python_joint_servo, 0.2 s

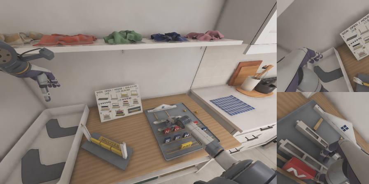R joints -6 42 0 92 33 -49 10, 486 -471 30, -1 -7 -100, 99 -10 0, 29, tips 15 25 125, 24 68 126, 6 69 125, -10 40 66, -22 39 59. L joints 94 43 -62 99 67 -98 49, 592 200 510, 0 0 -100, -100 0 0, 96, tips 15 12 123, 21 -106 124, 4 -106 125, -13 -107 122, -28 -104 102. Torso joints 866. Base. Head -22 35. Camera 132 -32 745, 76 -30 -57, -37 -93 0
right.servo_j([-0.104, 0.741, 0.005, 1.602, 0.574, -0.861, 0.167])
right.gripper.move(0.029)
right.move_thumb(0.015, 0.025, 0.125)
right.move_index(0.024, 0.068, 0.126)
right.move_middle(0.006, 0.069, 0.125)
right.move_ring(-0.010, 0.040, 0.066)
right.move_little(-0.022, 0.039, 0.059)
left.servo_j([1.637, 0.746, -1.076, 1.732, 1.171, -1.705, 0.855])
left.gripper.move(0.096)
left.move_thumb(0.015, 0.012, 0.123)
left.move_index(0.021, -0.106, 0.124)
left.move_middle(0.004, -0.106, 0.125)
left.move_ring(-0.013, -0.107, 0.122)
left.move_little(-0.028, -0.104, 0.102)
torso.move(0.866)
base.move(0.000, 0.000, 0.000)
head.move(-0.377, 0.612)

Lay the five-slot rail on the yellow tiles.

right.servo_j([-0.083, 0.735, -0.007, 1.578, 0.573, -0.855, 0.158])
right.move_index(0.024, 0.069, 0.126)
right.move_middle(0.007, 0.069, 0.126)
right.move_ring(-0.010, 0.041, 0.066)
left.servo_j([1.637, 0.746, -1.076, 1.731, 1.171, -1.705, 0.854])
